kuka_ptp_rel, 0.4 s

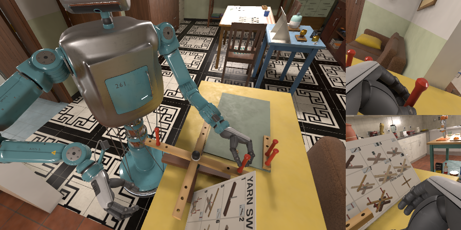R joints 64 65 -86 120 6 -44 141, 520 -206 140, 40 66 -64, 85 -52 0, 39, tips 15 20 124, 21 74 125, 4 74 125. L joints 27 12 -23 93 -13 -48 111, 645 163 135, 71 -56 -42, -60 -80 6, 8, tips 15 -33 124, 20 -56 125, 4 -57 125. Torso joints 363. Base. Camera 759 -207 678, -60 41 -69, 59 81 -4

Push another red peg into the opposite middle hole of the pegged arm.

R: PTP_REL {A1 0.12, A2 0.01, A3 0.01, A4 0.07, A5 0.16, A6 -0.07, A7 -0.10}
R: GRIP(39.0)
L: PTP_REL {A1 -0.72, A2 0.29, A3 -0.62, A4 1.55, A5 -3.08, A6 -1.29, A7 2.61}
L: GRIP(0.0)
L: SET_thumb({thumb_x -0.6, thumb_y 4.0, thumb_z 1.5})
L: SET_index({index_x 0.5, index_y -3.1, index_z 2.4})
L: SET_middle({middle_x -0.4, middle_y -1.4, middle_z 1.1})
